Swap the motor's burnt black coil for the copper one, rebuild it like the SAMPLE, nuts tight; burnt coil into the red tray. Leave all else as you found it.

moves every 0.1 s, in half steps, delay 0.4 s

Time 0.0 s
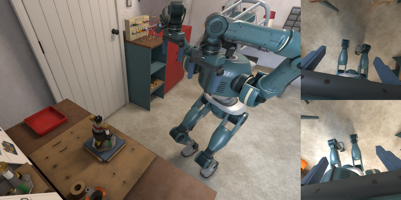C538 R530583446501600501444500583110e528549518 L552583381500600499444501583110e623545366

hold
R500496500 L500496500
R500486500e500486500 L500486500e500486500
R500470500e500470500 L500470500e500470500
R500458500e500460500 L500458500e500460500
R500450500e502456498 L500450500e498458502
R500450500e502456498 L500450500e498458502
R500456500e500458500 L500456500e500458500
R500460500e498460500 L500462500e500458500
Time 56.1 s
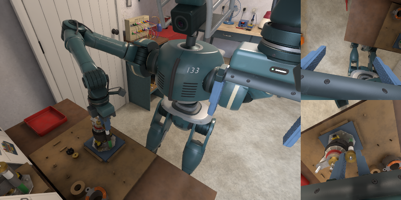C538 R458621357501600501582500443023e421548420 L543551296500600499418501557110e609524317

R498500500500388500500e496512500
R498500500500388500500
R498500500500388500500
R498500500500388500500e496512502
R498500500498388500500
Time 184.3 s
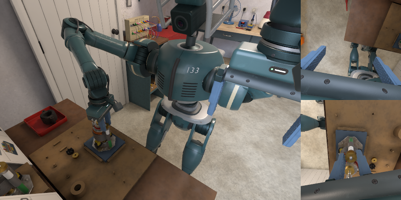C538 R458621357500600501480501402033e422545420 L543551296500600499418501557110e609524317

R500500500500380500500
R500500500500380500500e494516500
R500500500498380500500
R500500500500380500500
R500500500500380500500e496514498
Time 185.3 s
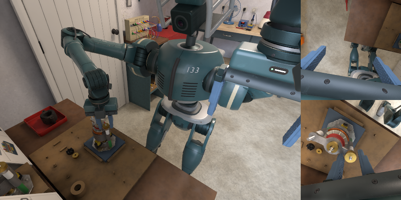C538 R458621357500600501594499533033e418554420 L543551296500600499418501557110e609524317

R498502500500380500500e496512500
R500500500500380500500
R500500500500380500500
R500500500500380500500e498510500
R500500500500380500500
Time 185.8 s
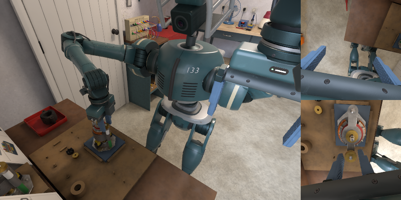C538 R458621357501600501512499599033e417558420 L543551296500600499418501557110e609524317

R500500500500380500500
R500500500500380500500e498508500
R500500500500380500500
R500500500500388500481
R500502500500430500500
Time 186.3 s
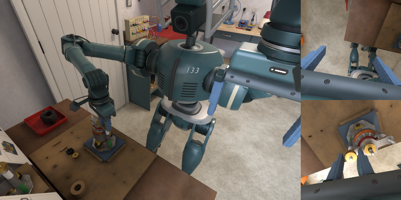C538 R458621357501600501416500554033e416562420 L543551296500600499418501557110e609524317

hold
R500500500500496500500
hold
hold
R500500500500548500500e502490500
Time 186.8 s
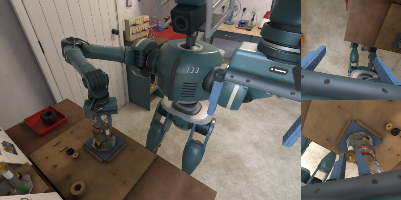C538 R458621357501600501402501481023e416564420 L543551296500600499418501557110e609524317

R500500500500594500500
R500500500500612500500
R500500500500614500500e502490500
R500500500500614500500
R500500500500614500500e504484500
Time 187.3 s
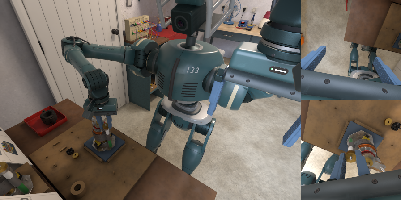C538 R458621357501600501403501525023e416562420 L543551296500600499418501557110e609524317

R500500500500614500500
R500500500500614500500
R500500500500614498500e504488500
R502500500500614498500
R502500500500614500500
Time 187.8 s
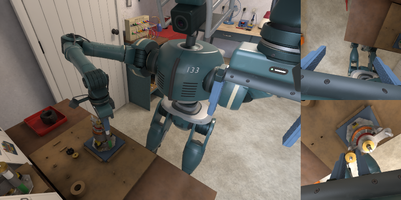C538 R458621357501600501464500593023e417559420 L543551296500600499418501557110e609524317

R502500500500614500500e504486500
R502500500500614500500
R500500500500614498500
R500500500500612498500e504486500
R500500500500612500500
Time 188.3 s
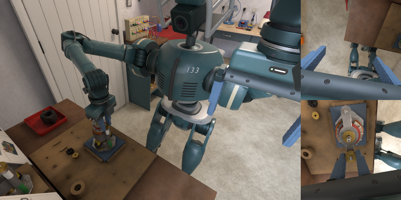C538 R458621357501600500564499577023e418556420 L543551296500600499418501557110e609524317

R502500500500614500500
R502500500500614498500e508482499
R502500500500614498500
R502500500500614498500
R502500500500614498500
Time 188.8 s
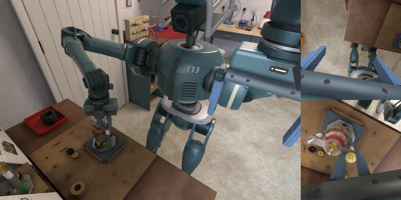C538 R458621357500600500598500482023e419553420 L543551296500600499418501557110e609524317

R502500500500614498500e508482499
R502500500500614498500
R502500500500614498500
R502500500500614498500
R502500500500606500500e510480499
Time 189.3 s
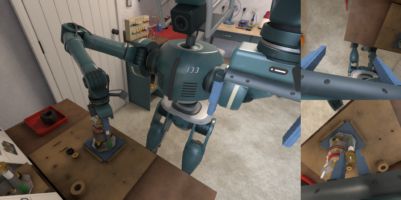C538 R458621357500600501522501403023e420548420 L543551296500600499418501557110e609524317

R502500500500568500500
R502500500500528500500
hold
hold
R500500500500504498515
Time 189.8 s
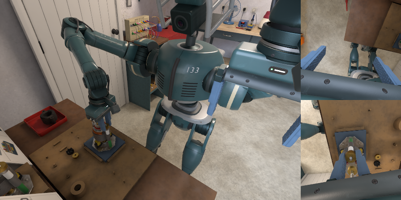C538 R458621357500600500446501416023e422544420 L543551296500600499418501557110e609524317

hold
R500500500500504500500
hold
R500494500
R500472500
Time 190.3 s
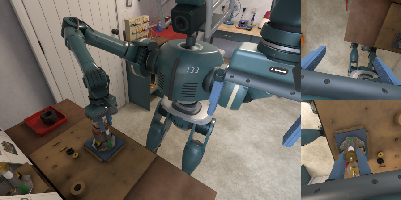C538 R458621357501600500444501417038e422544420 L543551296500600499418501557110e609524317

R496450500500496500500
R488454497500478500500
R480472494500454500500
R469488492500428500500
R461496489500408500500
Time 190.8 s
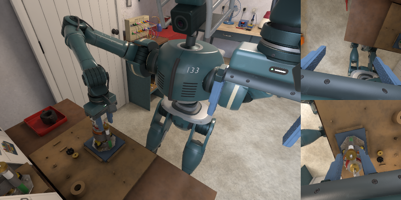C538 R457614357501600500446501416038e423542422 L543551296500600499418501557110e609524317

R459500489500400500500e490520503
R459502489500398500500
R459502491500398502500
R459502491500398502500
R459500489500398500500
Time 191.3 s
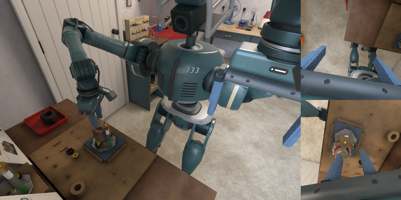C538 R448611354501600501518500402038e421547424 L543551296500600499418501557110e609524317

R459500489500398500500e494516500
R455504489500398500500e496514500
R453506488500398500500e494518500
R455510489498398500500e494520498
R457516489498398500500e494520498
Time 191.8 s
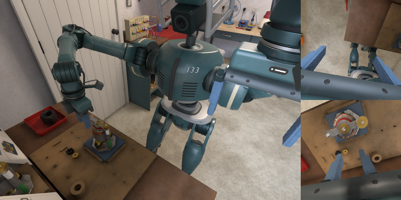C538 R438612352501600501586500449038e418552424 L543551296500600499418501557110e609524317

R463522489500398500500e494522494
R469526492500400500500e494522494
R472538494500410500500e494524496
R474552494500426500500e496522496
R482574495498456500500e494532496
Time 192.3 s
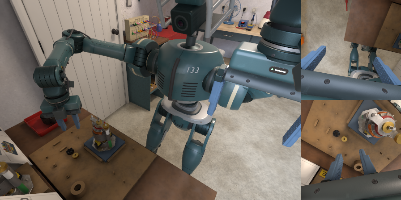C538 R426616348501600501587499549038e417558423 L543551296500600499418501557110e609524317

R492594497e494536494
R496604500
R498600500
R500582500
R502558502
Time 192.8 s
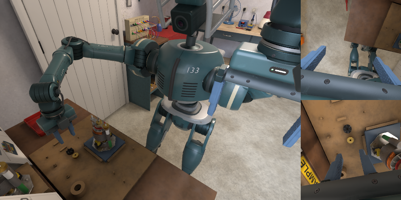C538 R421632347501600500558499582038e415566422 L543551296500600499418501557110e609524317

R502530502
hold
R500500498
hold
R500502500
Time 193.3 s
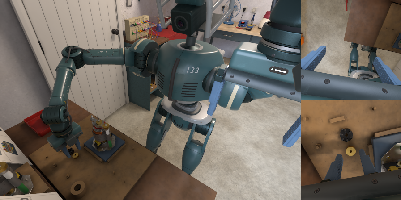C538 R421651348501600500558499581038e415573419 L543551296500600499418501557110e609524317

R500514500500498500500
R500528500
R500532500
R500528500
R500516500
hold
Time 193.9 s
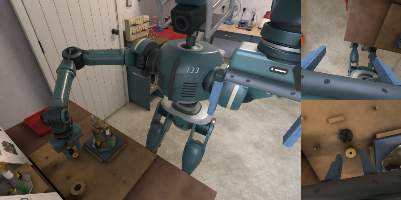C538 R421654347501600500558499582038e415575419 L543551296500600499418501557110e609524317

hold
R500498500500500502475
hold
R500500500
hold
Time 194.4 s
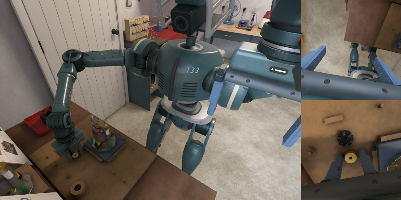C538 R421658347501600500557499582038e415577418 L543551296500600499418501557110e609524317

hold
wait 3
R500468500
R500434498
R500406498
R500396500502496500500e503452510
